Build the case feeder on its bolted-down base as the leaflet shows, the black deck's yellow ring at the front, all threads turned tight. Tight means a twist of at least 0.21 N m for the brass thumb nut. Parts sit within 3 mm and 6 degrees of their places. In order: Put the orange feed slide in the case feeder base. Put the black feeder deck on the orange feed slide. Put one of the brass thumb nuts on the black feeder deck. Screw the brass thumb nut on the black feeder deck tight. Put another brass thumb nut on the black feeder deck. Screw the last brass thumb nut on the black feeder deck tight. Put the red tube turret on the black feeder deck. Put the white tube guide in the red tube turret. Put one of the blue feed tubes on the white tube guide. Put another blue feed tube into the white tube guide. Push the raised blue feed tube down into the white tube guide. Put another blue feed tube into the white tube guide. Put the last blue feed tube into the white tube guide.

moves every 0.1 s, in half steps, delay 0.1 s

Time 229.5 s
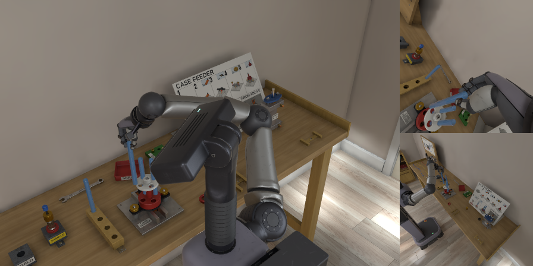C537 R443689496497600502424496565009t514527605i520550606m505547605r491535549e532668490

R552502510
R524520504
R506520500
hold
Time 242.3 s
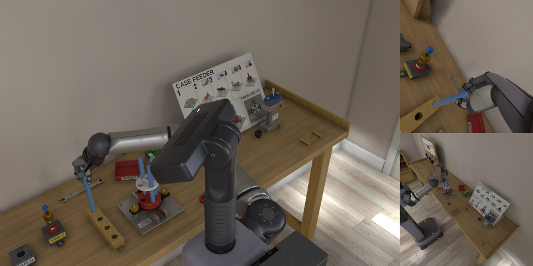C537 R401725496500600499419501559009t512528605i520550606m505549606r491534552e496682486

R540420500502504502500t501509498m500496498r500500498e536466506
R568416501502506502500e562460515
R592418503500508502500r500501498
R602416503500508500500
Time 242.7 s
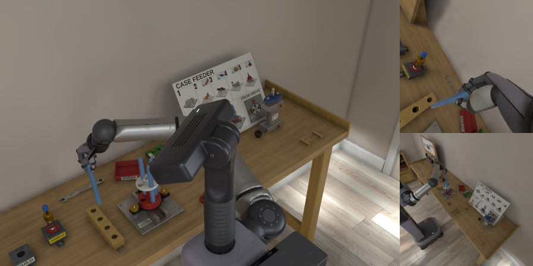C537 R409712497499600500421499561009t512528605i520550606m506549606r491534550e501677487

R604418503500510500500
R604418501502510500500
R602422501502510500500e586478505
R600426501502508500500
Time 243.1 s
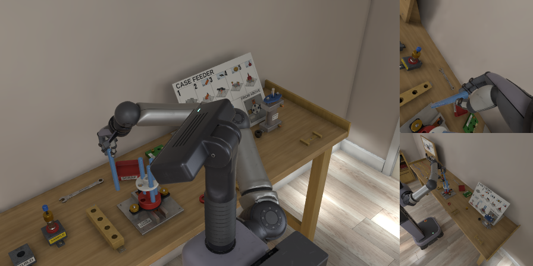C537 R427698498499600501424498565009t513528605i520550606m506549606r491535549e517670489

R590440503500506500500
R576460501500506500500
R548490500
R522512498
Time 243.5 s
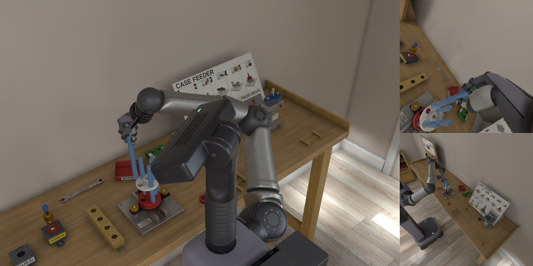C537 R442688499498600501427498568009t513528605i520550606m506549606r491535549e531668490

R504518498
hold
hold
hold
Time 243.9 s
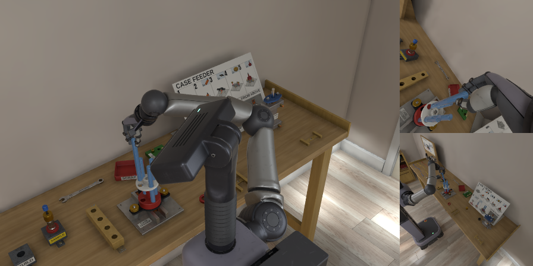C537 R444691499498600501427498569009t513528605i520550606m506549606r491535549e534669490

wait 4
R498498498
hold
hold
hold
R498508500496500500500
R498518502494500500500
R498522502494500500500
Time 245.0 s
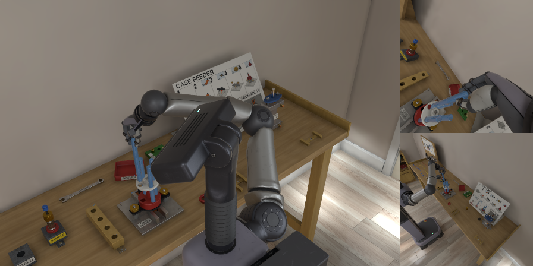C537 R444691499498600500427499569009t513528605i520550606m506549606r491535549e534669491

R498520500
hold
hold
hold
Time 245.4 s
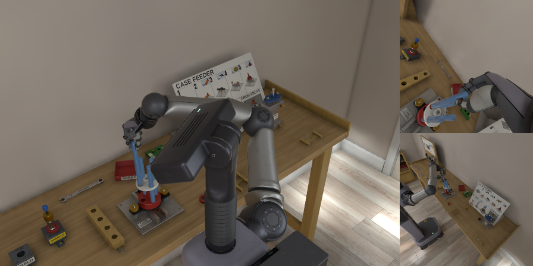C537 R443695499498600498427500569009t513528605i520550606m506549606r491535549e534670491

R500500498
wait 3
R500500496
R500502494
R500506494
R500508496
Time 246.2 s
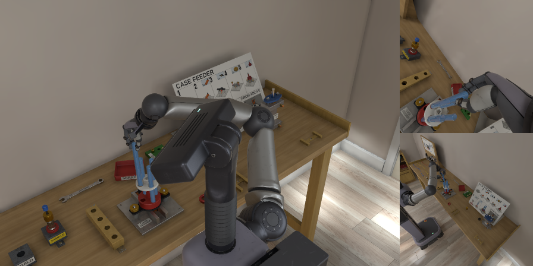C537 R444695499498600498427500569009t513528605i520550606m506549606r491535549e535670491

R500510498
R500510498
R498510498
R498510496
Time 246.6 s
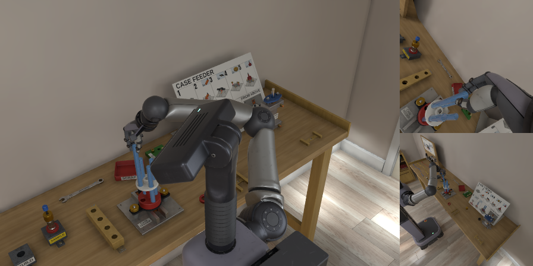C537 R444697499498600498427500569009t513528605i520550606m506549606r491535549e535671492

R498508496e500510506
hold
hold
hold
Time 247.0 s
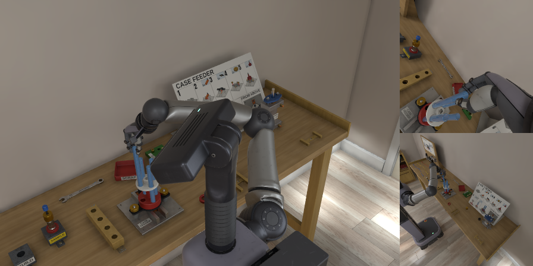C537 R444698499498600498427500569009t513528605i520550606m506549606r491535549e535672492

R498518500
R498538502
R498554502
R500558500
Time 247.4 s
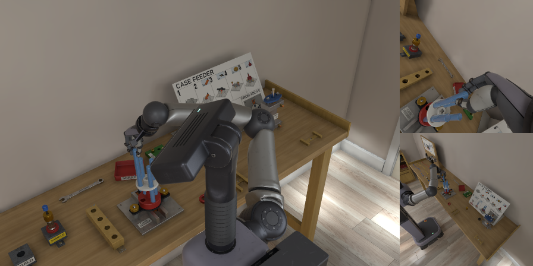C537 R444702499498600498427500569009t513528605i520550606m506549606r491535549e535673493

R500550498
R500538498
R498522496
hold
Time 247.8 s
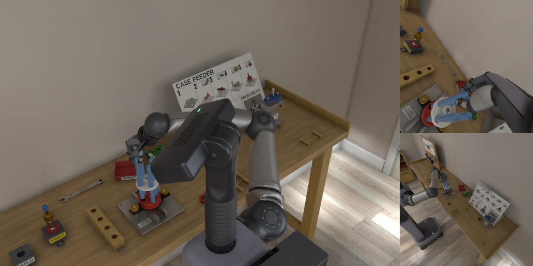C537 R444711500498600498427500569009t513528605i520550606m506549606r491535549e536676494

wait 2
R500500498
R500504498
R500508498
R500510498
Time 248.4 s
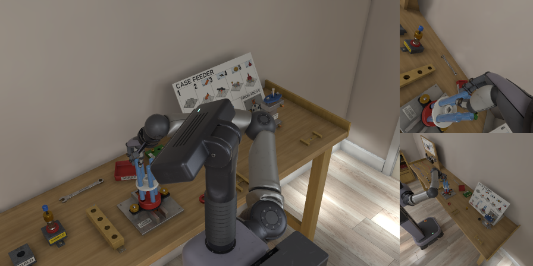C537 R444712499498600498427500569009t513528605i520550606m506549606r491535549e536676494

R500512498
R500512498
R498512498t500509497m500497499r500501499e500510504
R498512498e500510504
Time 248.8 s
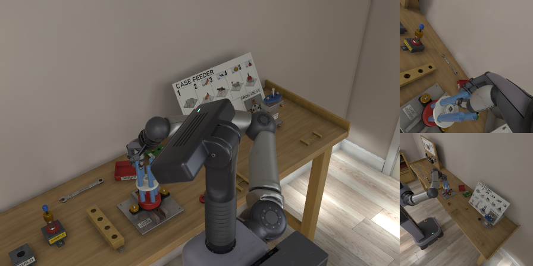C537 R444714499498600498427500569009t513528605i520550606m506549606r491535549e537677495

R498512498e500510504
R500512498
R500512498
hold
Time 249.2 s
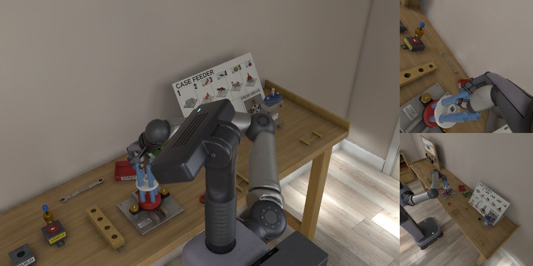C537 R444716500498600498427500569009t512528605i520550606m506549606r491536548e537678495

hold
hold
hold
Rt500504499i500497499m500498499
Rt500499500i500499500m500499500
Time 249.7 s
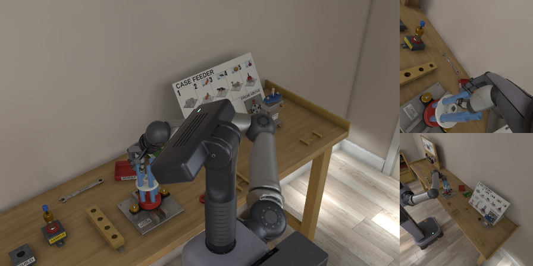C537 R444718500498600498427500569009t512528605i520550606m506549606r491536548e537679496

Rt500499500i500502500m500502500
Rt500498500i500503500m500503500
Rt500497500i500505500m500504500
Rt500493500i500508500m500509500r500499502
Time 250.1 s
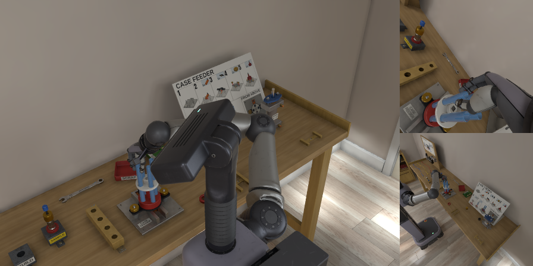C537 R444718500498600498427500569013t512526605i520552606m506552606r491536548e537679496

Rt501485500i499515500m500515500r500499504
Rt501482500i500518500m500517500r500499505
Rm499514499r500499504
Ri500507499r500499503
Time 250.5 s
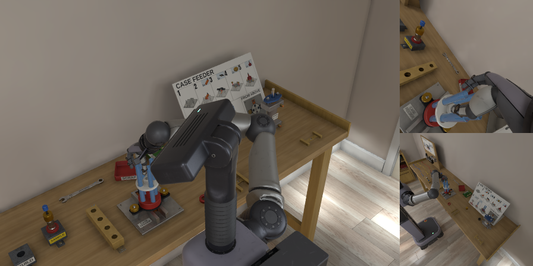C537 R444718500498600498427500569045t513510605i520569606m506568606r491535552e537679496

Rr500499502
Rm500501500
R498492496
R498478496r500500501
R500460496
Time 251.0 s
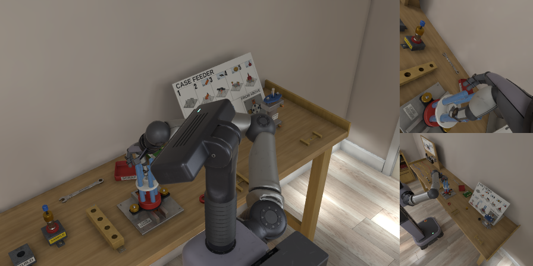C537 R444717500498600498427500569055t513505605i520573605m505573605r491534555e537679495

R504440492
R514430478
R532424456502500498500e518474486
R543430440
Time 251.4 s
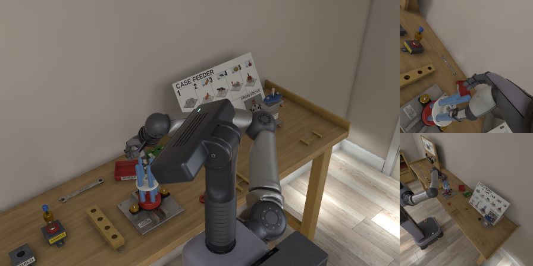C537 R445709498498600498427500569055t513505605i520573605m505573605r491534556e537675494

R545440438502500498500
R538454446502500498500
R528466460502500498500
R518478474
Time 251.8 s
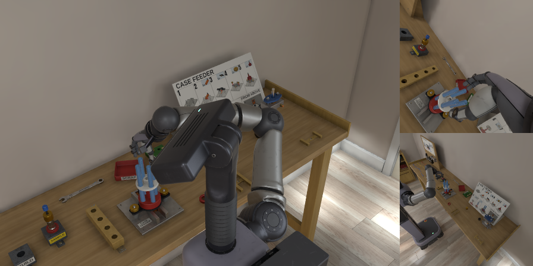C537 R452698489499600499427500569055t513505605i520573605m505573605r491534556e542671491

hold
hold
R498498496
hold
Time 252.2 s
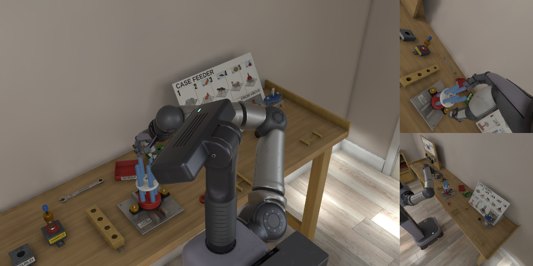C537 R455695486500600500427500569055t513505605i520573605m505573605r491534556e543669490

hold
hold
hold
hold
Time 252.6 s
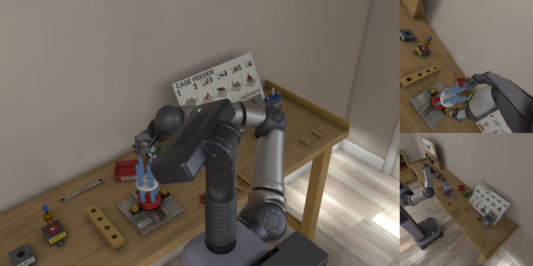C537 R455695486500600500427500569055t513505605i520573605m505573605r491534556e543669490

hold
hold
hold
hold
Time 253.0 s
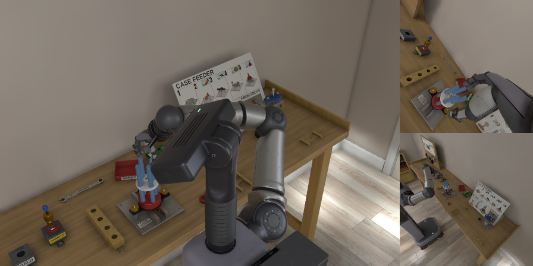C537 R455695486500600500427500569055t513505605i520573605m505573605r491534556e543669490

done
